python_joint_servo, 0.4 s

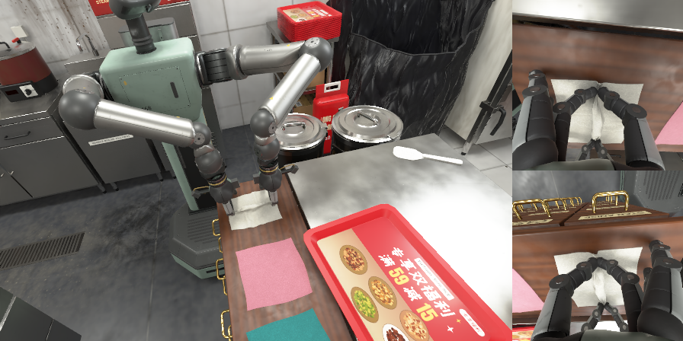R joints 106 -14 -116 84 -55 17 11, 452 168 4, 1 11 -99, -100 0 -1, 0, tips 0 -8 145, 23 81 144, 0 4 147, -23 81 144. L joints 110 58 -123 118 -71 1 -32, 447 314 4, 1 0 -100, 100 1 1, 0, tips 0 9 146, 23 -84 143, 0 -8 147, -23 -78 145. Torso joints 636. Camera 1073 215 729, -74 7 -67, 19 98 -11
right.servo_j([1.849, -0.241, -2.032, 1.466, -0.956, 0.294, 0.191])
right.gripper.move(0.000)
right.move_thumb(0.000, -0.008, 0.145)
right.move_index(0.023, 0.081, 0.144)
right.move_middle(0.000, 0.004, 0.147)
right.move_ring(-0.023, 0.081, 0.144)
left.servo_j([1.920, 1.014, -2.147, 2.064, -1.239, 0.023, -0.562])
left.gripper.move(0.000)
left.move_thumb(0.000, 0.009, 0.146)
left.move_index(0.023, -0.084, 0.143)
left.move_middle(0.000, -0.008, 0.147)
left.move_ring(-0.023, -0.078, 0.145)
torso.move(0.636)

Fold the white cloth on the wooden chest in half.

right.servo_j([1.860, -0.234, -2.023, 1.478, -0.966, 0.299, 0.196])
right.move_thumb(0.000, 0.002, 0.141)
right.move_index(0.023, 0.077, 0.145)
right.move_middle(0.000, -0.011, 0.140)
right.move_ring(-0.023, 0.077, 0.145)
left.servo_j([1.929, 1.016, -2.142, 2.070, -1.254, 0.032, -0.557])
left.move_thumb(0.000, -0.002, 0.141)
left.move_index(0.023, -0.089, 0.140)
left.move_middle(0.000, 0.007, 0.140)
